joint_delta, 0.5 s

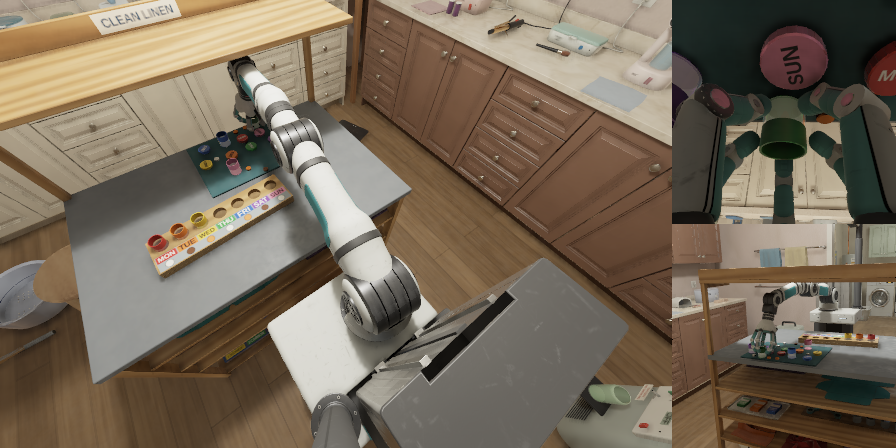R joints 6 70 28 0 58 -40, 908 -92 41, 39 -5 -92, 77 56 30, 47, tips 0 -31 147, 31 -10 146, 19 26 147, -18 25 147, -30 -9 147. Torso joints 585. Base. Camera 0 147 676, 43 -30 -85, -58 -82 0

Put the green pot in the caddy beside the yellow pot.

R501492511501497499476t500504499i492503500m494493500r503496500l511503500
